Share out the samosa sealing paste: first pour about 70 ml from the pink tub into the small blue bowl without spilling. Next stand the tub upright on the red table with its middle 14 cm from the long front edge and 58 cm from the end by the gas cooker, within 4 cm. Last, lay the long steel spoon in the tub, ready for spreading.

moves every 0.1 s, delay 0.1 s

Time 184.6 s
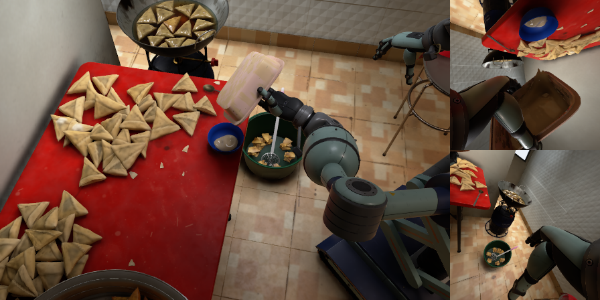C557 R618706447501600499444501583096t515488623i521606624m504606625r487607622e698664477 L518686417429432517538442428096t516513621i521389620m504395626r488394622e563665319

L491567500498500487500
L486591501497499483500
L498506499500500500500
L512415496503500516500
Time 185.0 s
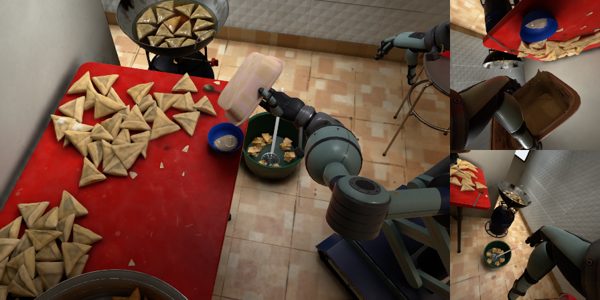C557 R618706447500600499444501583096t515488623i521606624m504606625r487607622e698664477 L517696417424437518534439428096t516513621i521389620m504395626r488394622e562667322

L513420494503500514500
L500514496499500497500
L486595501496500482500
L490562501498500489500
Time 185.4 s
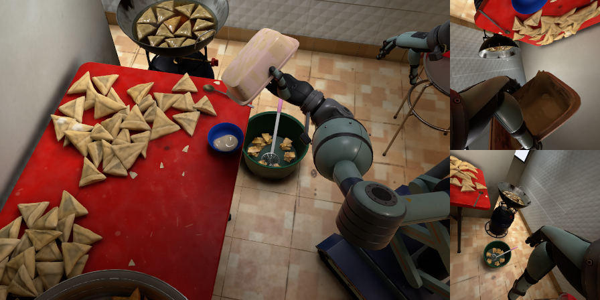C557 R620705446500600499444500583096t515488623i521606624m504606625r487607622e698664477 L521678416432429516540445427096t516513621i521389620m504395626r488394622e564663317

L505464498501500507500
L515398495503500519500
L509454494501500508500
L494552498498500490500
